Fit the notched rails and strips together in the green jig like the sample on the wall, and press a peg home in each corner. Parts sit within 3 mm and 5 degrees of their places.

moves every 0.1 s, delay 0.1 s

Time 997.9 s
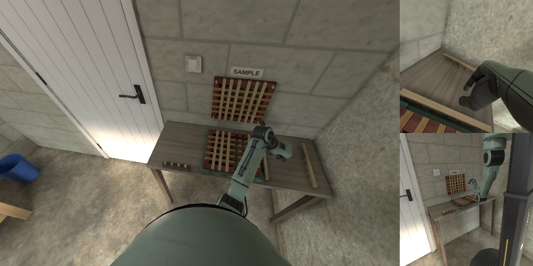C549 R608677366510598518597494478008t519536649i521575650m508553588r486548579e527652290 E501549

R557500491496500501500m500500502
R557500491496500501500
R557501491497500501500
R556503491497500501500
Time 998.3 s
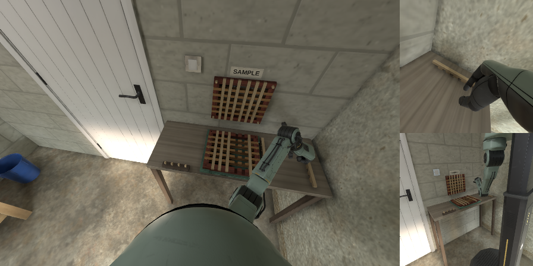C549 R633678362507599512597496478008t519536649i521575650m508553590r486548579e542642295 E501549

R550509492497500501500
R543515493498500501500
R529518495499500500500
R515518498
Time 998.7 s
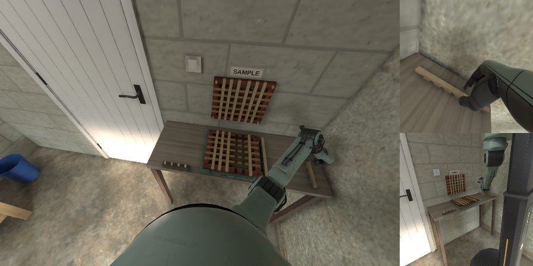C549 R652683358504600508598498478008t519536649i521575650m508553590r486548579e555631298 E501549

R505512500
R500504500500500499500
hold
hold
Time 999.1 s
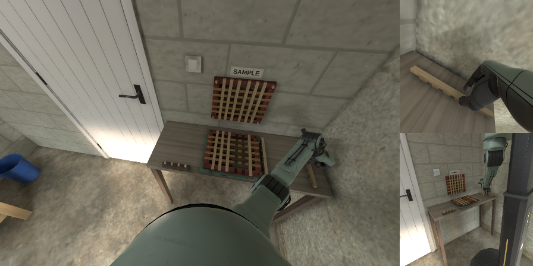C549 R654686358505600508598497478008t519536649i521575650m508553590r486548579e556630298 E501549

R500507501
R500512501
R499512500
R500509500500500499500
